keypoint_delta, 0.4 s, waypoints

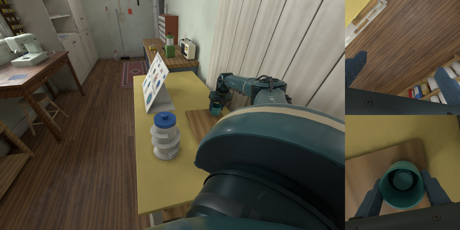R 264 494 696, -2 98 18, 99 0 11, 58. L -342 1 96, 0 100 0, -64 0 -77, 110. Base. Head -50 38. Camera 1345, 0 62 79, 100 0 0

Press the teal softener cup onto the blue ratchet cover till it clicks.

R500476500510501501491501499 L500500500 B500500500 E501500
